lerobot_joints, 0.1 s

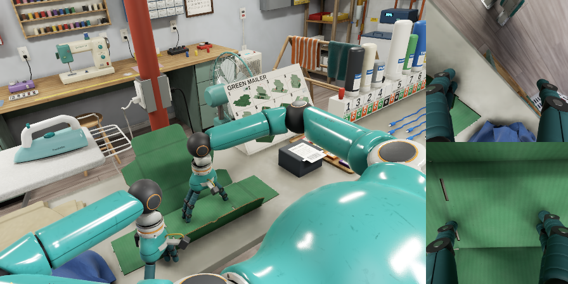R joints 107 43 -78 90 87 -83 -16, 532 -46 17, 4 0 -100, 5 100 0, 126, tips 0 -75 146, 12 74 147, -12 74 147. L joints 96 73 -69 132 93 -91 34, 364 198 47, -9 8 -99, -68 73 12, 126, tips 0 75 145, 12 -74 146, -12 -74 147. Torso joints 395. Base. Camera -115 323 674, 73 -47 -49, -59 -80 -9
{"right_j1.pos": 106.8, "right_j2.pos": 42.7, "right_j3.pos": -78.4, "right_j4.pos": 89.6, "right_j5.pos": 86.7, "right_j6.pos": -82.8, "right_j7.pos": -16.4, "right_grip.pos": 100, "right_thumb_x.pos": 0.0, "right_thumb_y.pos": -74.8, "right_thumb_z.pos": 146.1, "right_index_x.pos": 11.5, "right_index_y.pos": 73.9, "right_index_z.pos": 146.5, "right_middle_x.pos": -11.5, "right_middle_y.pos": 73.8, "right_middle_z.pos": 147.1, "left_j1.pos": 96.0, "left_j2.pos": 73.3, "left_j3.pos": -68.6, "left_j4.pos": 131.5, "left_j5.pos": 93.4, "left_j6.pos": -91.1, "left_j7.pos": 33.6, "left_grip.pos": 100, "left_thumb_x.pos": 0.0, "left_thumb_y.pos": 75.0, "left_thumb_z.pos": 145.5, "left_index_x.pos": 11.5, "left_index_y.pos": -74.4, "left_index_z.pos": 146.4, "left_middle_x.pos": -11.5, "left_middle_y.pos": -74.2, "left_middle_z.pos": 146.7, "t1.pos": 394.6, "forward.pos": 0.0, "left.pos": 0.0, "turn_left.pos": 0.0}

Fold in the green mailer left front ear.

{"right_j1.pos": 105.8, "right_j2.pos": 42.8, "right_j3.pos": -78.6, "right_j4.pos": 89.6, "right_j5.pos": 86.3, "right_j6.pos": -81.7, "right_j7.pos": -17.1, "right_grip.pos": 93, "right_thumb_x.pos": 0.0, "right_thumb_y.pos": -64.0, "right_thumb_z.pos": 149.2, "right_index_x.pos": 11.5, "right_index_y.pos": 65.6, "right_index_z.pos": 149.4, "right_middle_x.pos": -11.5, "right_middle_y.pos": 70.8, "right_middle_z.pos": 147.2, "left_j1.pos": 94.6, "left_j2.pos": 72.9, "left_j3.pos": -69.4, "left_j4.pos": 129.1, "left_j5.pos": 91.4, "left_j6.pos": -90.3, "left_j7.pos": 31.2, "left_grip.pos": 100, "left_thumb_x.pos": 0.0, "left_thumb_y.pos": 75.3, "left_thumb_z.pos": 145.1, "left_index_x.pos": 11.5, "left_index_y.pos": -73.5, "left_index_z.pos": 146.3, "left_middle_x.pos": -11.5, "left_middle_y.pos": -73.5, "left_middle_z.pos": 146.3, "t1.pos": 394.1, "forward.pos": 0.0, "left.pos": 0.0, "turn_left.pos": 0.0}
